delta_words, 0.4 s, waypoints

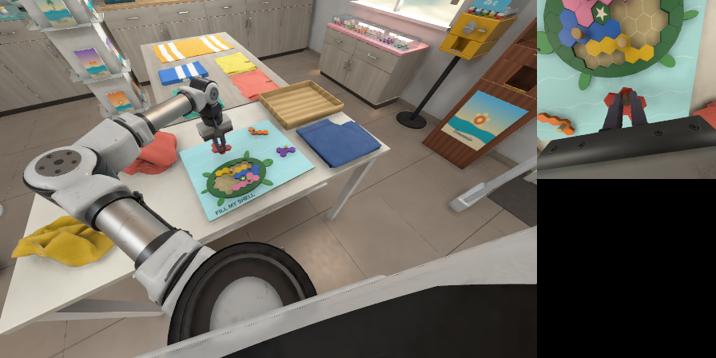R -186 492 515, 0 100 0, -81 0 -58, 14. Camera 577, 0 81 59, 100 0 0

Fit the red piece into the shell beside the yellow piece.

R left 2 up 3 near 27 cw 34 close 14
